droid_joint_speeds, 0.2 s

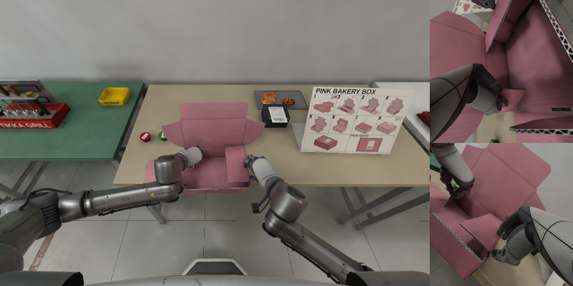R joints -3 34 -47 122 -26 -47 52, 483 -138 94, 41 10 -91, 86 28 42, 33, tips 15 28 134, 25 78 135, 7 75 135, -11 44 69. L joints 29 40 -72 110 -9 -55 23, 566 105 57, 51 29 -81, -52 86 -2, 0, tips 18 -44 133, 22 -57 135, 9 -57 134, -11 -47 60. Torso joints 820. Base. Head 0 52. Camera 126 0 732, 62 0 -79, 0 -100 0

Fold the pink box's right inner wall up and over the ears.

[0.13, 0.15, -0.10, 0.09, 0.24, -0.14, 0.00, 0.56, -0.002, -0.012, -0.003, 0.003, 0.021, 0.002, 0.000, 0.014, -0.004, 0.000, 0.000, 0.000, 0.00, 0.00, 0.00, 0.01, 0.00, -0.01, 0.00, 1.00, 0.005, 0.000, 0.000, 0.000, -0.008, 0.004, 0.000, 0.000, 0.000, 0.000, 0.000, 0.000, -0.003, 0.000, 0.000, 0.00, 0.00, 0.00]
